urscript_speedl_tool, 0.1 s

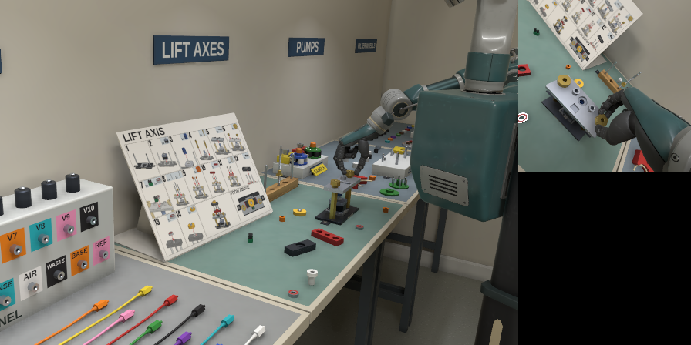R 282 383 1427, 0 100 -1, -97 1 24, 19, tips 16 30 124, 24 64 126, 6 65 125, -10 40 66, -21 39 59. Base. Camera 504, 1 27 96, 100 -5 0

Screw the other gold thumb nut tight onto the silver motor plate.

speedl(in_tool([0.012, 0.003, 0.004, 0.01, 0.05, 1.04]), a=5)
rq_move(247)
set_thumb([0.004, 0.020, -0.003])
set_index([0.000, 0.000, 0.000])
set_middle([0.000, 0.000, 0.000])
set_ring([0.000, 0.000, 0.000])
set_little([0.009, 0.000, -0.014])
set_base([0.000, 0.000, 0.00])
